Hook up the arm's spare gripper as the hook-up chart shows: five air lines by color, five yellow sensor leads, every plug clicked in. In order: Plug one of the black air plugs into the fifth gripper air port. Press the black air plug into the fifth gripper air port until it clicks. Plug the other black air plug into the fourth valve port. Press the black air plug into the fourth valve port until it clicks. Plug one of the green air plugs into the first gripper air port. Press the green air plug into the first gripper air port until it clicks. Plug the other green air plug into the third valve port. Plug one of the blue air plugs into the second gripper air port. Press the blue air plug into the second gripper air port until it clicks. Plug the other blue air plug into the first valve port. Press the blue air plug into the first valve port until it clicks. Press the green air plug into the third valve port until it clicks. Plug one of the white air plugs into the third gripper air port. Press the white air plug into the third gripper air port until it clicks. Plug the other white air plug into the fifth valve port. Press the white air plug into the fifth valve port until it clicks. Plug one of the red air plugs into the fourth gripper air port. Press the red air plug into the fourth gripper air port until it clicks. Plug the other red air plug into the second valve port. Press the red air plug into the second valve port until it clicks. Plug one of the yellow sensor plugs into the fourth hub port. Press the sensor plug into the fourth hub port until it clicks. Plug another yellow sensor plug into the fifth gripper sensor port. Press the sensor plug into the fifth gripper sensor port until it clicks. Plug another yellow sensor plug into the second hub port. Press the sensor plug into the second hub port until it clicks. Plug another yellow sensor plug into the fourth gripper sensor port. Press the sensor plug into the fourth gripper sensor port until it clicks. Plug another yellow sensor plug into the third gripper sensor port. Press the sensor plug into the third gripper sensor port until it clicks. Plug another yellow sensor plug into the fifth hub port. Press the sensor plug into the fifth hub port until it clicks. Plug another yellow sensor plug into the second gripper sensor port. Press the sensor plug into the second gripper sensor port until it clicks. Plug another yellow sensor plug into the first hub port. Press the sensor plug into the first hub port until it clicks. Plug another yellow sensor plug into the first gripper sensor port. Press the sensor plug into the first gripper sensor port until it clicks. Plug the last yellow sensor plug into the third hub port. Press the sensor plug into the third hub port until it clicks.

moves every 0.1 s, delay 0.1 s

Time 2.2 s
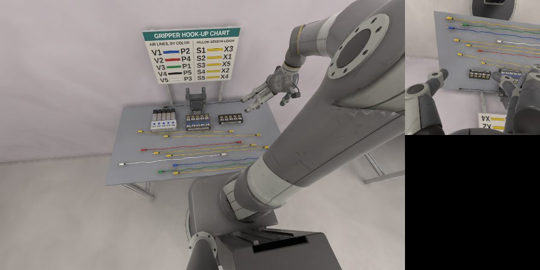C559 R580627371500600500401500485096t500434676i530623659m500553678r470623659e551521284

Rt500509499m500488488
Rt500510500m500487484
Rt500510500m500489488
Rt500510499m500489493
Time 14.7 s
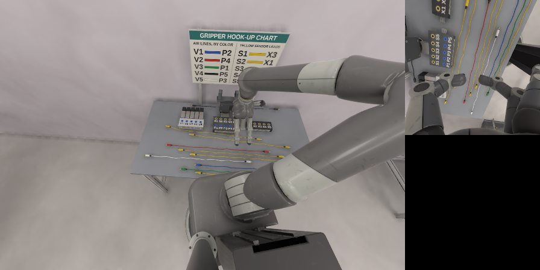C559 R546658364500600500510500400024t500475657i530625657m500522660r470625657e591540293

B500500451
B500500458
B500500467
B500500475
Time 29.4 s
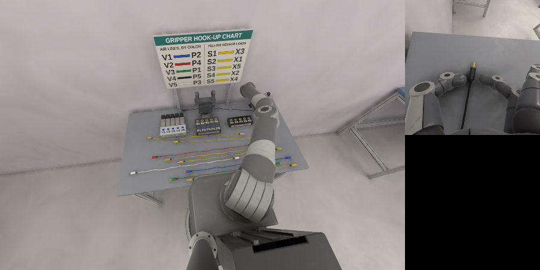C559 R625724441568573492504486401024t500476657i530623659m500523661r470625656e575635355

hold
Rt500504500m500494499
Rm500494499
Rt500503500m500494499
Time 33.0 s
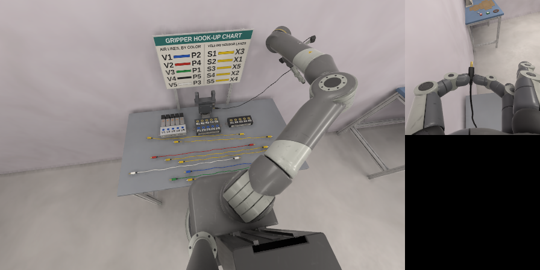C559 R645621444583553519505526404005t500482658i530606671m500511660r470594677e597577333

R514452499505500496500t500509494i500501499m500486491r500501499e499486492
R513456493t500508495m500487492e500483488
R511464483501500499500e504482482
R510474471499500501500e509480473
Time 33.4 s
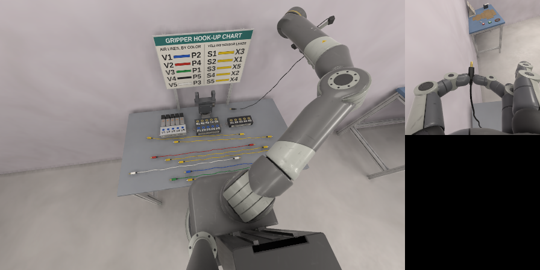C559 R651603442585549522506531405005t500482658i530605672m500511660r470594676e597571329

R509483461496500503500e511479466
R508489453494500505500t500510494m500485491e511478462
R507493449492500506500t500512493m500482489e510479459
R507495448492501506500t500514491m500480486e508481460
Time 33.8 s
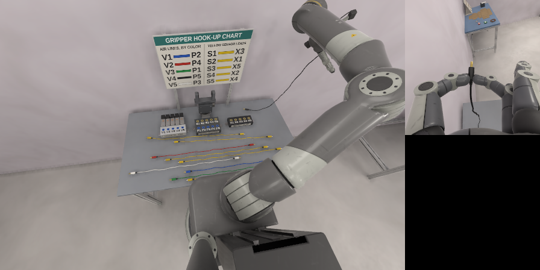C559 R655594423582554519505526404005t500482658i530603673m500511660r470594676e601561314

R507496448492501506500t500515490m500477484e505482460
R507495447491501507500t500517489m500475482e503483460
R506495446491501507500m500474481e501485462
R507495447491501507500t500518488e499487462
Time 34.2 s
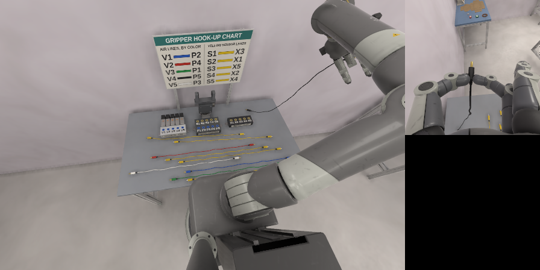C559 R658592400577562512504514401005t500482658i530603673m500511660r470594676e604553295

R507495448491501507500e498489463
R507495447491501507500e497490464
R507496447491501507500e495492465
R507495447491500506500e494493466
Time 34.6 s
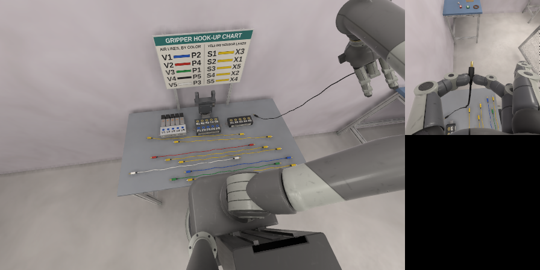C559 R661589376571570504503502400005t500482658i530603673m500511660r470594676e604547277

R506496450491500506500e494494469
R502499463494501506500e496496479
R498502479496501505500e509509489
R496503486496501504500e527528494
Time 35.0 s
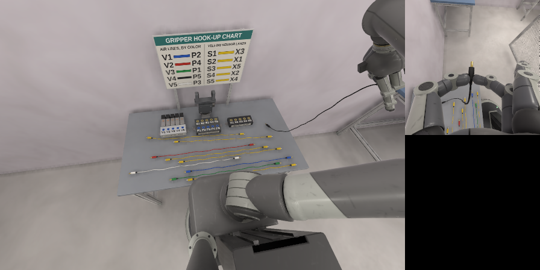C559 R662588358566575497503493400005t500482658i530603673m500511660r470594676e602545264

R498503485497501503500e529533495
R500503488498501503500e518523497
R499501494e507509501
Re502501503
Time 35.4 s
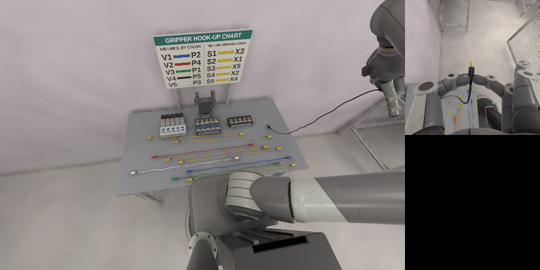C559 R661589352563578494504490401005t500482659i530603674m500511660r470594676e611556260

Rt500515490i500504497m500478485r500498501
Rt500511493i500502499m500483490r500495502
Rt500509494i500503498m500488493r500496502
Ri500504497r500499501
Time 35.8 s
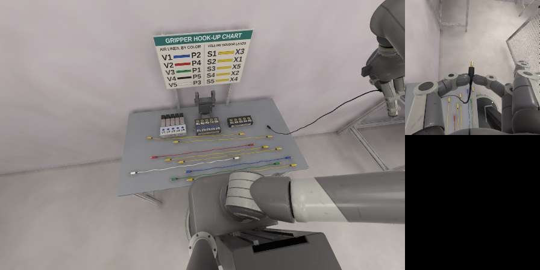C559 R661589352562578493503489401005t500482659i530602674m500511660r470592677e612557260

Ri500504497r500502500
hold
hold
Ri500507496r500501499
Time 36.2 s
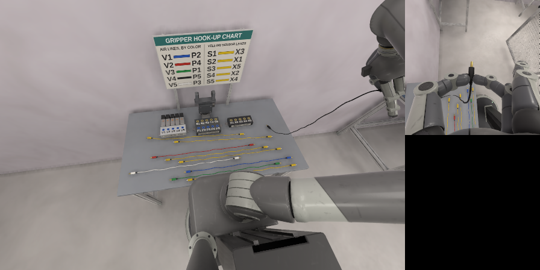C559 R661589352562578493503489401005t500482658i530601675m500511660r470593677e612557260

R496502499499500501500e501501500
R484509496499500504500e504506499
R471517497499501507500e505507498
R462523502500502508500t500510494m500486492r500501500e500500502
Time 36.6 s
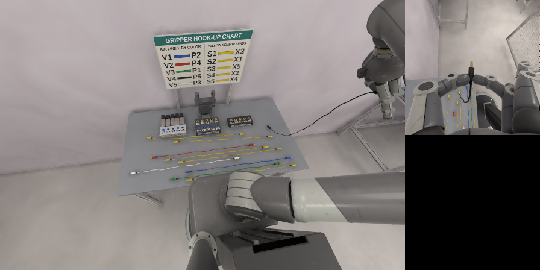C559 R656592351559580493503488401005t500482658i530606672m500511660r470594676e613558260

R457526508500502509500t500512493m500483490e495493505
R456527510500501510500t500513491m500480487e495492508
R456527510501501510500t500515490m500478485e496494509
R456527510501502510500t500517489m500476483e498496510
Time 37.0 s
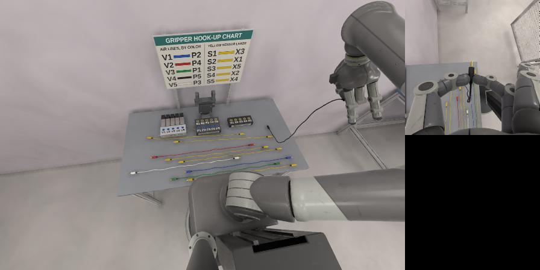C559 R637604354548587492503489401005t500482658i530607671m500511660r470595676e612557261

R455527510501502510500t500518488m500474482e499498511
R455527510501501510500e501501512
R456526510501501510500e503503513
R456526510501501510500e504504514
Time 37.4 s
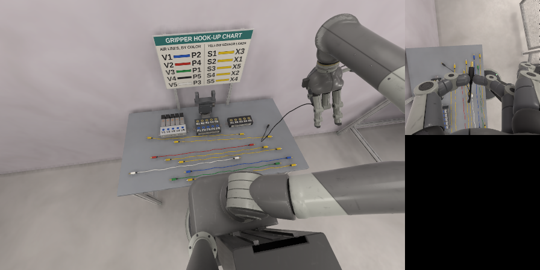C559 R617616358536593492502491400005t500483659i530607671m500511660r470595676e611555266

R456527510501501510500e505507515
R456527510501501509500e506509516
R456527509501501509500e506510517
R456527509501501510500e507512518
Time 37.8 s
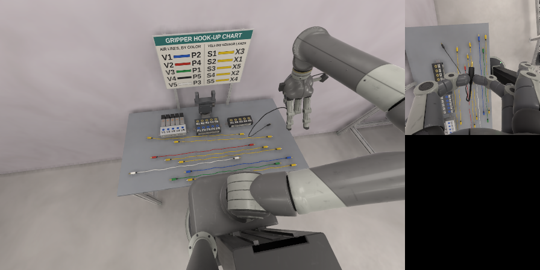C559 R597628362523597492501492400005t500483659i530607671m500511660r470595676e613558273

R457527510501501511500e508515519
R458528511501501511500e510519521
R461529513502502512500e512525521
R464530516502502514500e515532520
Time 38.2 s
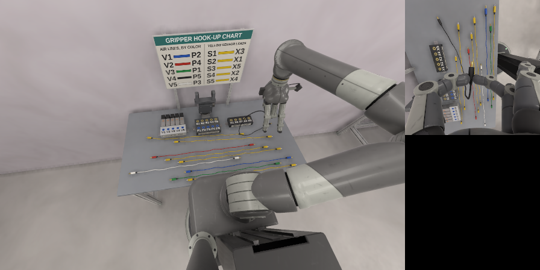C559 R578641367507599493500493400005t500483659i530607671m500511660r470595676e616564283

R467532519502502516500e517540520
R469533522502503518500e518548518
R470534523503503519500
R471535523503503520500
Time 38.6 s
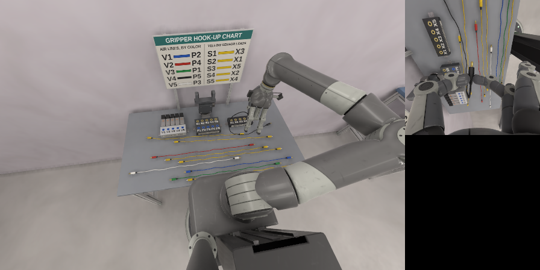C559 R562655376483598495497494400005t500483659i530607671m500511660r470595676e622580292

R471535522503503520500e512559511
R472536523503503519500e509565510
R472535523503503519500e504564509
R471536523503503519500
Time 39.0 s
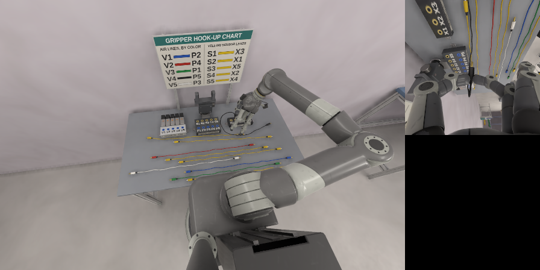C559 R548671386455589499494495400005t500483659i530607671m500511660r470595676e627605299

R473535522503503518500e496564504
R475535520503503516500e492562503
R478535517503503514500e490556499
R483535513502503512500e489549498
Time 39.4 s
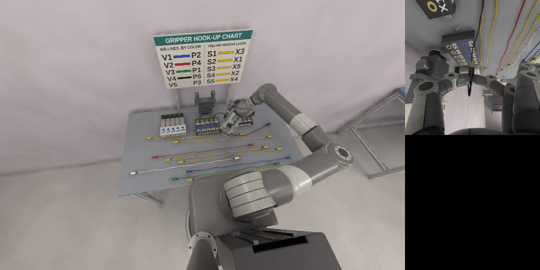C559 R535686395433574503492496400005t500483659i530607671m500511660r470595676e624632304

R487533510502503509500e489541496
R491529508502502507500e489533497
R493524506501501505500
R495519504501501503500t500516489m500477485r500499500
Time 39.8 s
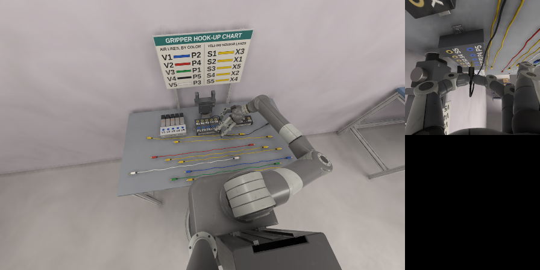C559 R529699399424565506490496401005t500483659i530607671m500511660r470595676e619650303

R497512503501501502500t500513491i500499501m500482489r500496501e498506499
R500505501t500509494m500487493r500495502
R501501500m500488494r500498501
Ri500501499m500488493r500501500
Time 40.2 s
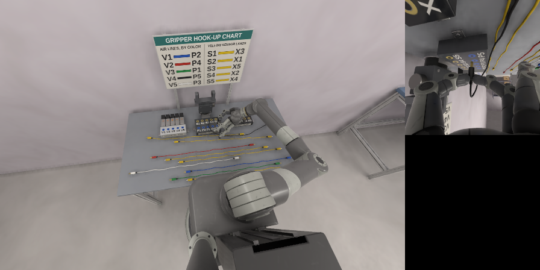C559 R528704400422562507489497401005t500482659i530606672m500511661r470591677e618653304

Rr500503499
hold
Ri500498501r500502499e503491502
Re505484504
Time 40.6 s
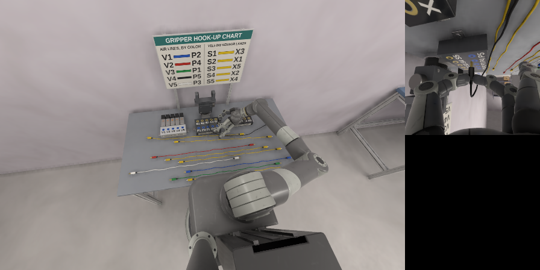C559 R528704400422563507489497401005t500483658i530606671m500511661r470593677e618653304

Ri500496502e505484504
R500500500e504487503
R500502500501500502500i500497502e502496499
R500504499501500503500i500497502e499507496
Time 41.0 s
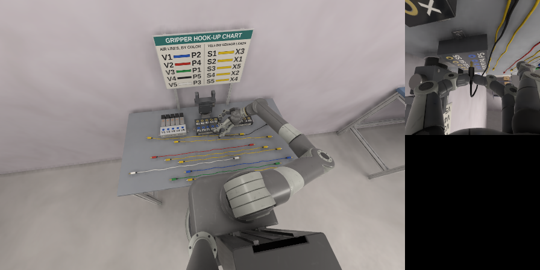C559 R528704400422562507489497401005t500483658i530602673m500511661r470594677e620647305

R500507499501500503500
R499508500502500503500i500499500
R499508500
R500507500
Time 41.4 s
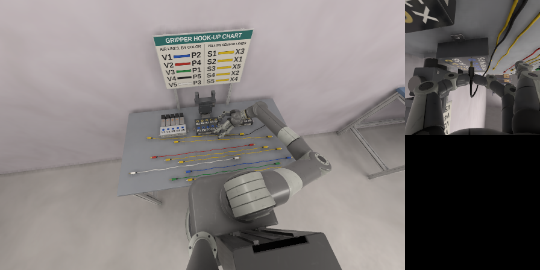C559 R528707400419558508489499401005t500483658i530600675m500511661r470594677e619651303

R500507500i500498500
R500507500
R500507500i500496502m500486492
R500506500t500511492i500497501m500484490r500501500
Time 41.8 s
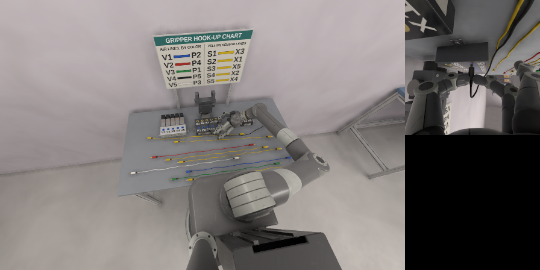C559 R528710400419558508489499401005t500483658i530598675m500511661r470594677e618653303

R500504500t500513491m500481488
Rt500514490m500479486
Rt500516489m500476484
Rt500517488m500474482
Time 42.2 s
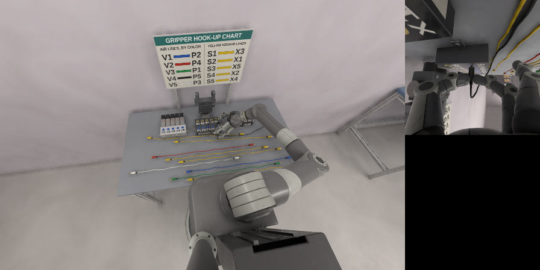C559 R528710400419558509489499401005t500483658i530595676m500511661r470595676e618653303

hold
hold
hold
hold
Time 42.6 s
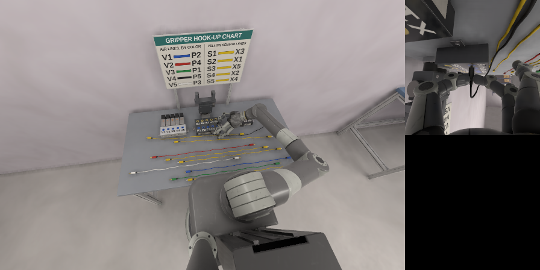C559 R528710400419558509489499401005t500483658i530595676m500511661r470595677e618653303

hold
hold
hold
hold
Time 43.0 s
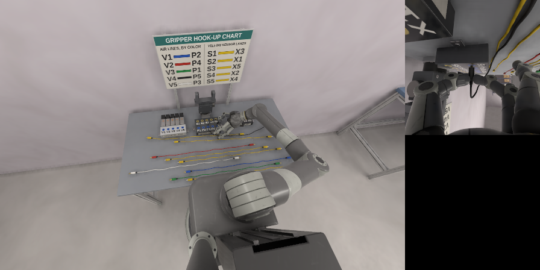C559 R528710400419558509489499401005t500483658i530595676m500511661r470595677e618653303

hold
hold
hold
hold
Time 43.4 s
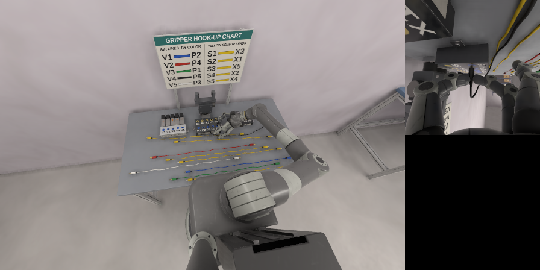C559 R528710400419558509489499401005t500483658i530595676m500511661r470595677e618653303

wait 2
R500502500t500512493m500482489
R500500500t500503499m500495498
R499499500499500497500t500499500m500501500
R497498501498500495500t500497500m500503500
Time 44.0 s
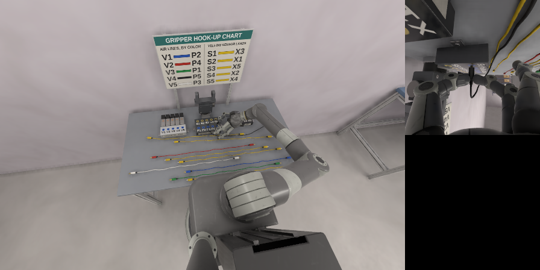C559 R528710400419558508489499401005t500483658i530595676m500511661r470595677e618653303

R496497501498500491500t500496500m500504500
R495497501497500488500t500494500i500504498m500508500r500504498
R495497501497500490500i500516491m500508500r500516491
R497498501498500493500t500498500i500520489r500518489
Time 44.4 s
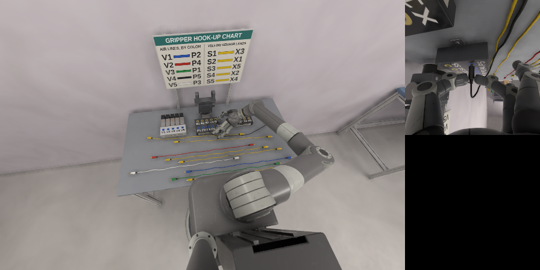C559 R527709400427569506489497401012t500479658i530595676m500515661r470595676e619643309

Ri500517490m500503500r500518489
R500500500500500499500t500501500i500512492r500515489
R500500500i500511492r500511491
Rr500507494
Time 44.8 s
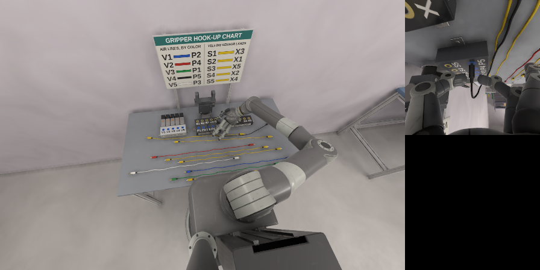C559 R526709401432573505488496401020t500477658i530616664m500521661r470617664e619638312

Rt500505500i500506495m500495500r500505496
Rm500494500
R499500500t500505500
Rt500504500m500494500
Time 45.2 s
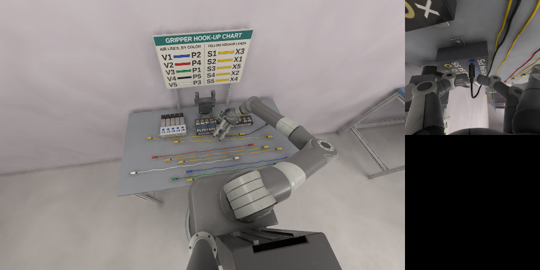C559 R526709401432573505488496401014t500480658i530624657m500517661r470625657e619638312

Rt500503500m500494500
R500500500t500499500m500498499
Rt500505496i500497503m500490493r500498502e499504500
Rt500511492i500493506m500480486r500494505
